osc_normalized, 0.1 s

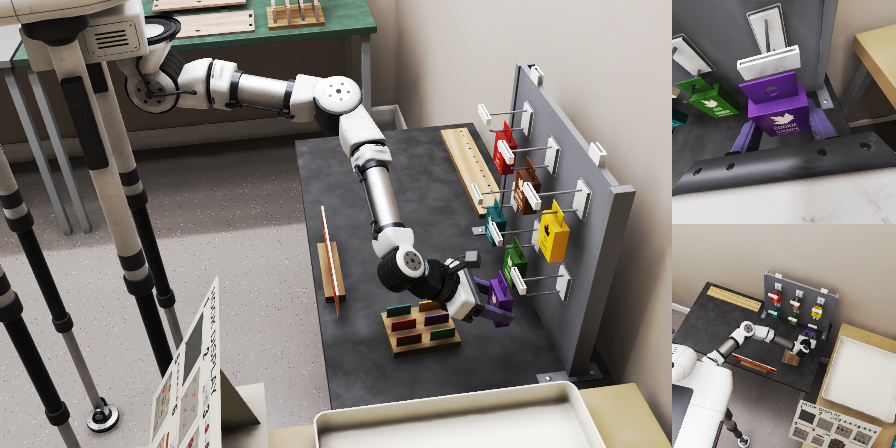R 777 -490 843, 84 -12 -53, -14 -99 0, 56. Base. Camera 289 -1301 1769, 17 76 -62, 97 -26 -5

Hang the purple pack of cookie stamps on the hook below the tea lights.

[0.009, -0.002, -0.016, 0.000, 0.000, 0.000, 0.06, 0.000, 0.000, 0.000]
